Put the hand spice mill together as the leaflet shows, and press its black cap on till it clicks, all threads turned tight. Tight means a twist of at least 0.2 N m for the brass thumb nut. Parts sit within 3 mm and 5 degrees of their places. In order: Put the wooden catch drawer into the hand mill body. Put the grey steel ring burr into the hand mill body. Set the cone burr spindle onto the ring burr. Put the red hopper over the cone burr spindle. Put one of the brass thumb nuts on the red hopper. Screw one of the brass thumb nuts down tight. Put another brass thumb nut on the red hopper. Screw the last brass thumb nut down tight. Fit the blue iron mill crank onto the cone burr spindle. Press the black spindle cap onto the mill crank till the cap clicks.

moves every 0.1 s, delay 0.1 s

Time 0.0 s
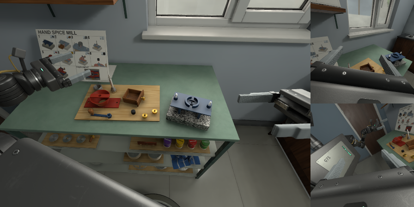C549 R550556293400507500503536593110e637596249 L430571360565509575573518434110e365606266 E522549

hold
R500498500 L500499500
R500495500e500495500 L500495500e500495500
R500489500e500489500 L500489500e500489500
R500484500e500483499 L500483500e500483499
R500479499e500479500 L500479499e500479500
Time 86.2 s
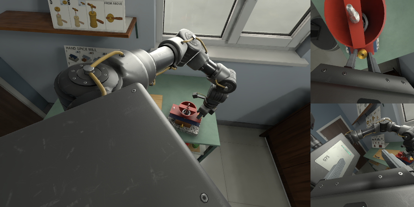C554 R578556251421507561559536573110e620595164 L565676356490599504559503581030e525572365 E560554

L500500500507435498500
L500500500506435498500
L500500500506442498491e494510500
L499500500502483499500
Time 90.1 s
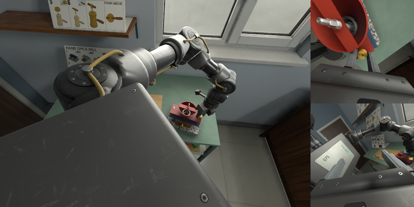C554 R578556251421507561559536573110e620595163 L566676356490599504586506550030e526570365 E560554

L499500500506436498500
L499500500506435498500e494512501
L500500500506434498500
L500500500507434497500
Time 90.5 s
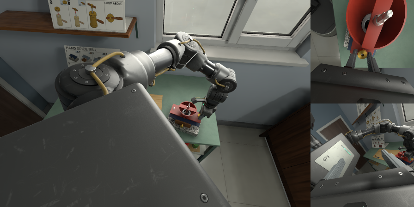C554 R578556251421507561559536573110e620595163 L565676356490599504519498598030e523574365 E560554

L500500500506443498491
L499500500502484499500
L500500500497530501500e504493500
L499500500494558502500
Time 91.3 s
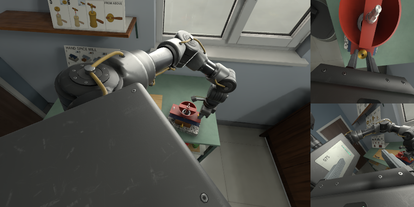C554 R578556251421507561559536573110e620595164 L565676356490599504553501585025e523573365 E560554

L499500500494558503510
L499500501498517501506
L500500501503471499500e498504500
L500499500505442498500
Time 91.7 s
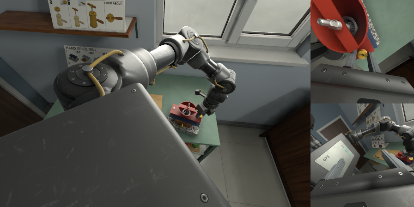C554 R578556251421507561559536573110e620595164 L565676356490599504587506549031e525570365 E560554

L500499499506435498500
L499500500506435498500
L500500500506435498500
L500500500506434498500e495511500
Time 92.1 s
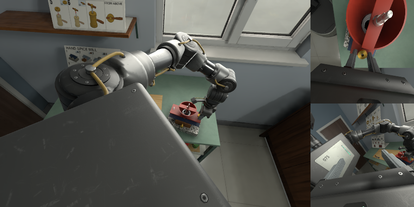C554 R578556251421507561559536573110e620595163 L565676356490599504520498598031e523575365 E560554

L500500500506442498491
L500500500502484499500
L500500500497529501500
L500500500494558502500
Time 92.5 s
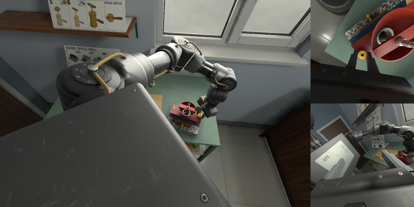C554 R578556251421507561559536573110e620595163 L565676356490599504471494596026e521578365 E560554

L500500500494565502500e507486500
L500500500494565502496
L500500500494565503500
L500499500494565503500e509486498
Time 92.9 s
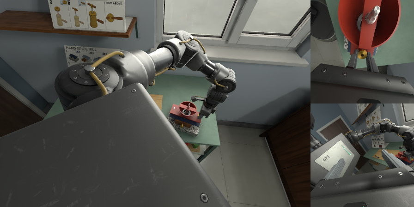C554 R578556251421507561559536573110e620595163 L565676356490599504553502584025e524573365 E560554

L500499500494557503510
L500499500498516501506
L500499500502471499500
L499500500505442498500e494511501
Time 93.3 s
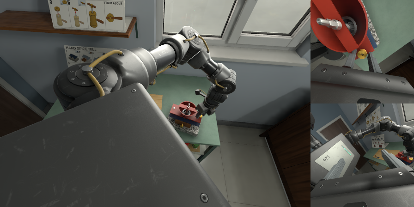C554 R578556251421507561559536573110e620595164 L565676356490599504587506550035e526569365 E560554

L499500500506435498500
L500500500506435498500
L500500500506435498500
L500500500507435498500e494512500
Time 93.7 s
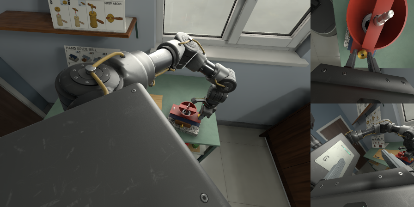C554 R578556251421507561559536573110e620595163 L566676356490599504519498598031e523575365 E560554

L499500500506444498491
L500500500502484499500
L500500500497529501500
L500500500495557502500e507486500
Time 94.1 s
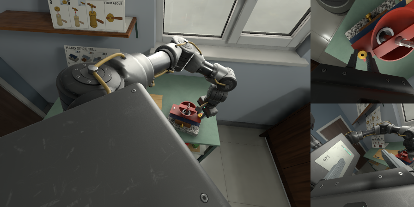C554 R578556251421507561559536573110e620595163 L565676356490599504471494595026e521578365 E560554

L500500500494561502495
L500500500496541502500
hold
L500500500500504500500
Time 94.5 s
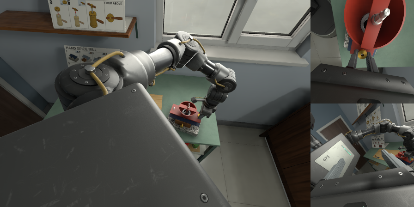C554 R578556251421507561559536573110e620595163 L565676356490599504536500593025e523574365 E560554

hold
hold
L500500500497524501500
L500500500495549502500
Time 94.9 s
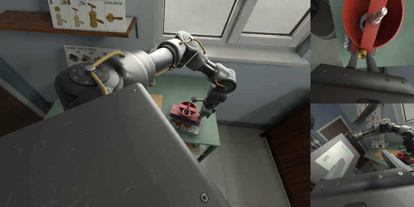C554 R578556251421507561559536573110e620595163 L565676356490599504539500592024e524574365 E560554

L500500500494564503500
L500499500494557503510e507487498
L500499500498516501506
L500499500502471499500
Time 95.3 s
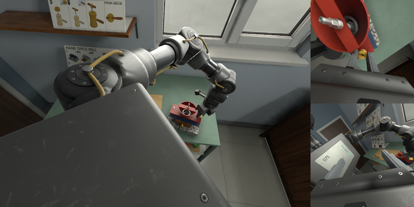C554 R578556251421507561559536573110e620595163 L565676356490599504591507542029e526570365 E560554

L499500500505443498500e495511501
L499500500506436498500
L499500500506435498500
L500500500506434498500
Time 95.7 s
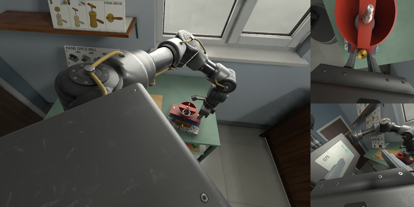C554 R578556251421507561559536573110e620595163 L566676356490599504541500591031e524573365 E560554

L500500500506434498500e494512500
L500501500506443498491
L500500500502484499500
L500500500497529501500
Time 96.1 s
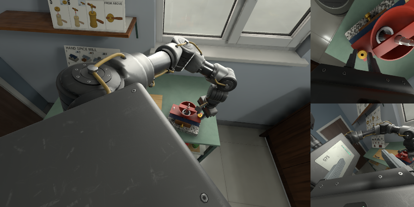C554 R578556251421507561559536573110e620595163 L565676356490599504463493593030e521578365 E560554

L500499500494557502500
L500499500494564502500e508485500
L500499500494566502496
L500499500494566503500
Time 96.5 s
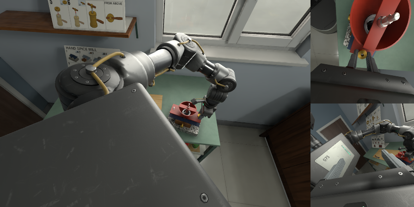C554 R578556251421507561559536573110e620595163 L565676356490599504533500594025e523575365 E560554

L500499500494566503500
L500499500494558503510
L500499500498517501506e504494499
L500499500502471499500
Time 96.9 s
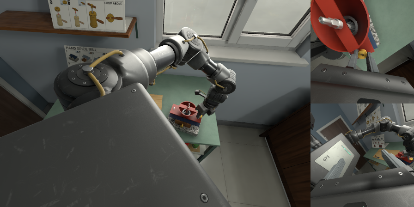C554 R578556251421507561559536573110e620595164 L565676356490599504591507542025e525570365 E560554

L500500500505442498500
L499500500506435498500
L499501500506435498500e494513500
L499500500507434498500
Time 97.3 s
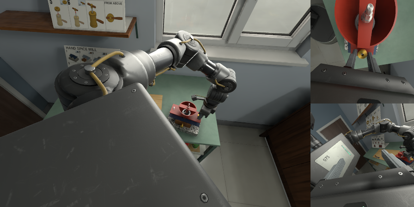C554 R578556251421507561559536573110e620595163 L566676356490599504540501592031e524573365 E560554

L500500500507435498500
L500500499506442498491
L500500500501483499500
L499500500497529501500e503492501
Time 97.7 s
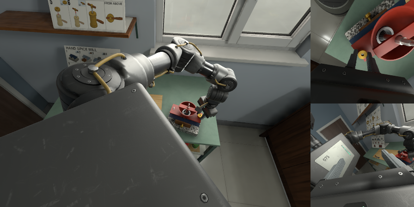C554 R578556251421507561559536573110e620595163 L565676356490599504463493592025e521578365 E560554

L500500500494558502500
L500500500494566503500
L500500500494565503496
L500500500494565502500e508485499
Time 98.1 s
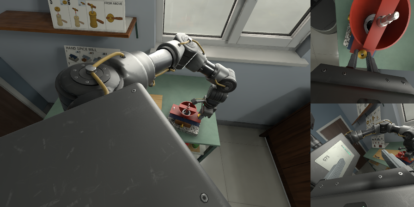C554 R578556251421507561559536573110e620595163 L565676356490599504534500594025e523575365 E560554

L500499500493565502500
L499499500494557503510
L499499500498517502506
L500499500503471500500
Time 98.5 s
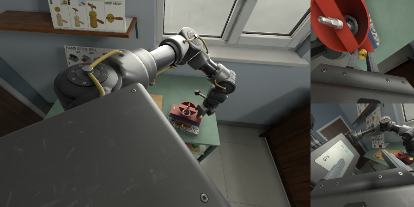C554 R578556251421507561559536573110e620595163 L565677356490599504590507542025e526570365 E560554

L500499500505443498500
L499500500506436497500e493511502
L499500501506434497500
L500500500506434498500
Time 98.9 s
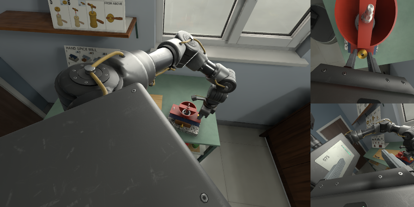C554 R578556251421507561559536573110e620595163 L566676356490599504540500592031e524573365 E560554

L500500500506435498500
L500501500506443498491
L500500500502484499500
L500500500497530501500e504492500
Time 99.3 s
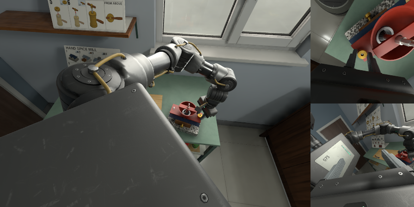C554 R578556251421507561559536573110e620595163 L565676356490599504463493592030e521578365 E560554

L500499500494557502500
L500499500494561503500
L499499500496541502496
L499499500499519501500
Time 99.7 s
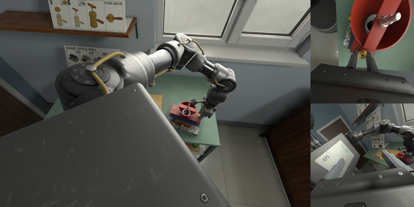C554 R578556251421507561559536573110e620595163 L565676356490599504529499596025e523575365 E560554

hold
hold
hold
L500499500497524501500
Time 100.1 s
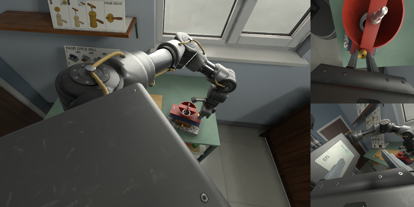C554 R578556251421507561559536573110e620595163 L565676356490599504537500593024e523575365 E560554

L500499500495549502500e507488499
L500499500494563503500
L500499500495556503510
L500499500498516501506
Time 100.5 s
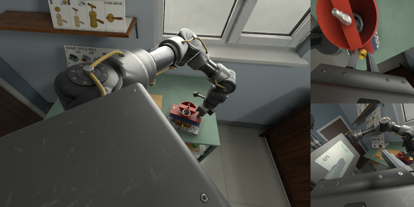C554 R578556251421507561559536573110e620595163 L566676356490599505584506554025e525571365 E560554

L500499500502470499500e497504501
L499500501505442498500
L499501500506435498500
L499501500507435498500
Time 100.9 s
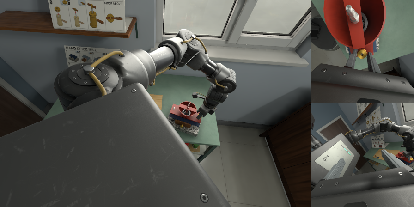C554 R578556251421507561559536573110e620595163 L565676356490599504559503580031e524572365 E560554

L500500500507435498500e494512500
L500500500507434497500
L500500500505443497491
L499500500501483499500
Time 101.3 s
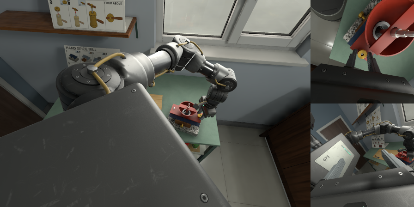C554 R578556251421507561559536573110e620595164 L565676356490599504476494597031e522577365 E560554

L500500500497529501500e505492500
L500500500495558502500
L500499500494565503500
L500499500494566503496
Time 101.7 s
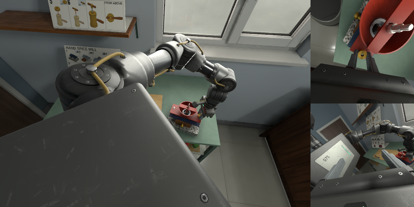C554 R578556251421507561559536573110e620595164 L565676356490599504512498599025e522576365 E560554

L500499500494566503500
L500499500494565502500e510486498
L500499500494557502510
L500499500498517501506
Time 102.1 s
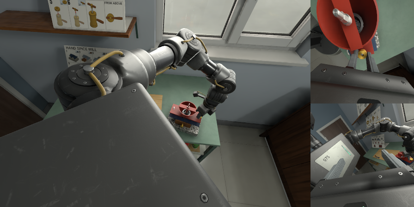C554 R578556251421507561559536573110e620595163 L565676356491599505584505554025e525572365 E560554

L500499500502471500500
L500500500505442499500
L499500500506435498500e493512501
L499500500507435498500
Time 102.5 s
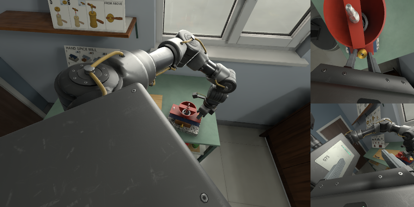C554 R578556251421507561559536573110e620595163 L565676356490599504559503581031e524573365 E560554

L499500500507435498500
L500500500506434497500
L500500500505443497491e494509501
L500500500501484499500
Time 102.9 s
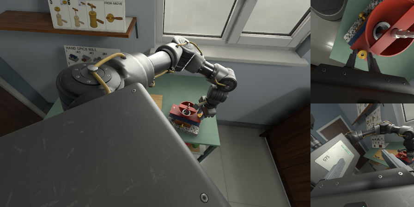C554 R578556251421507561559536573110e620595164 L565676356490599504476494597031e522578365 E560554

L500500500497529501500
L500500500495557502500
L500500500494565503500
L500500500494565503496e508484499
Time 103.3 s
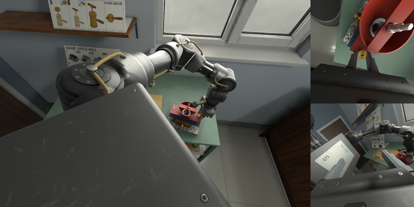C554 R578556251421507561559536573110e620595163 L565676356490599503512498599025e522577365 E560554

L500500500494566502500
L500499500494565502500
L500499500494557503510
L500499500498516502506
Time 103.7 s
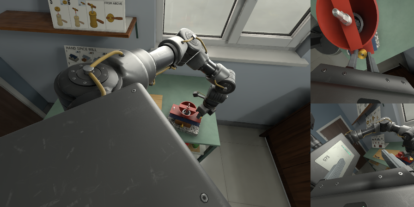C554 R578556251421507561559536573110e620595164 L565676356491599505584505554025e525571365 E560554

L500499500502471499500e497504501
L499500500505443498500
L499500500506435498500
L499500500506435498500
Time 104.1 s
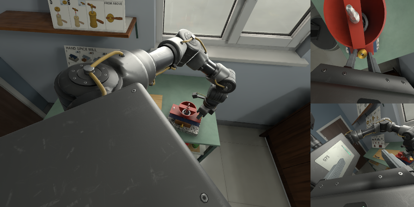C554 R578556251421507561559536573110e620595163 L565676356490599504559503580031e524572365 E560554

L500500500507434498500e494512500
L500500500507435498500
L501500500506443498491
L500500500501483499500
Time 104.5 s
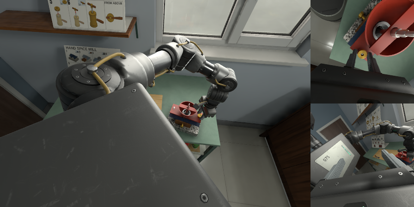C554 R578556251421507561559536573110e620595163 L565676356490599504477494597031e522577365 E560554

L499500500497529501500e504493500
L499500500494558502500
L500500500495561502500
L500500500496541502496
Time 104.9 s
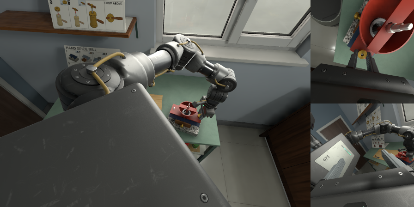C554 R578556251421507561559536573110e620595163 L565676356490599503512498599025e522576365 E560554

L500500500498518501500
hold
hold
hold
hold
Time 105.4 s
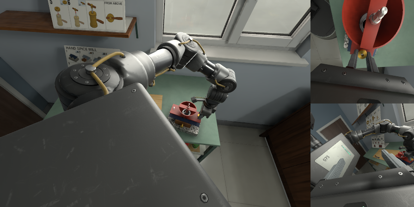C554 R578556251421507561559536573110e620595163 L565676356490599504537500593024e523575365 E560554

hold
L500500500500500500500
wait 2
L500500500498524501500
L500500500495549502500e506488499
L500500500494563503500
L500500500494557503510
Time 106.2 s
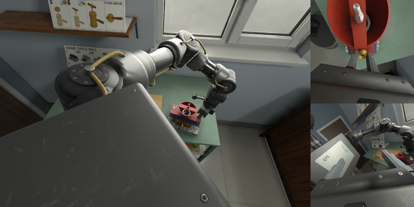C554 R578556251421507561559536573110e620595164 L566677356490599504570504571025e524573365 E560554

L500500500498517501506
L500500500502471499500
L499500500505443498500e495511501
L499500500506435498500
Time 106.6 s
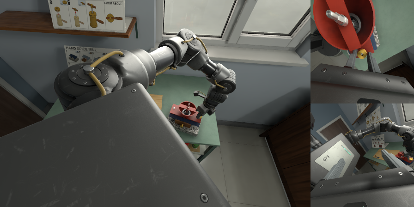C554 R578556251421507561559536573110e620595163 L565677356490599504575505566031e525572365 E560554

L500500500506434498500
L500500500506434498500
L500500500506435498500e494511500
L500500500506443498491
